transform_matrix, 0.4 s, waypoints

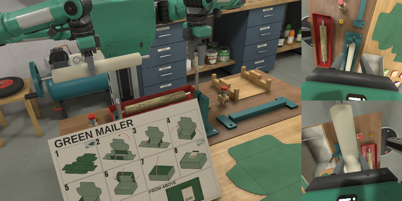R 562 -248 1094, 0 0 -100, -100 0 0, 45. L 644 110 1086, 0 0 -100, 100 1 0, 54. Base. Camera 1369 -317 1420, -82 27 -51, 36 93 -8
right matrix: 0.004 -1.000 0.001 0.562 -1.000 -0.004 0.000 -0.248 0.000 -0.001 -1.000 1.094; gripper: 0.045
left matrix: -0.008 1.000 0.003 0.644 1.000 0.008 0.000 0.110 0.000 0.003 -1.000 1.086; gripper: 0.054
base: 0.000 0.000 0.000

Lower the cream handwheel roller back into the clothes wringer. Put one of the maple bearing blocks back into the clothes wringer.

right matrix: 0.007 -1.000 0.005 0.618 -1.000 -0.006 0.003 -0.134 -0.003 -0.005 -1.000 1.106; gripper: 0.035
left matrix: -0.008 1.000 0.002 0.638 1.000 0.008 0.001 0.195 0.001 0.002 -1.000 1.082
